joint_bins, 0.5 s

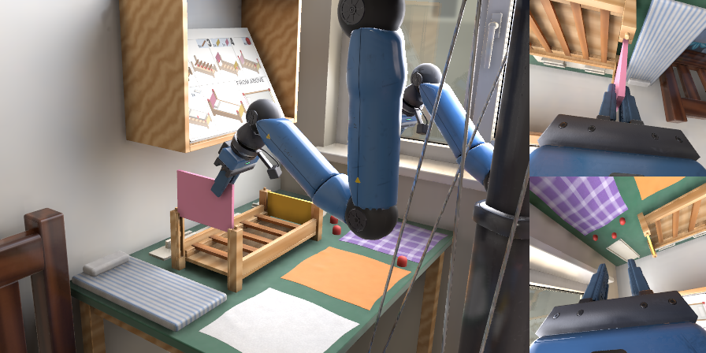R joints -14 -1 137 -2 -103 3, 471 -128 1056, 54 10 -84, -17 98 0, 36. L joints 21 -11 134 -5 -90 7, 419 369 991, 47 27 -84, -51 86 0, 12. Torso joints 738. Base. Camera -739 779 1399, 87 -39 -29, -41 -91 2

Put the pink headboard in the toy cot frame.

128 128 128 128 128 128 99 129 127 122 130 133 128 1 128 128 128 128
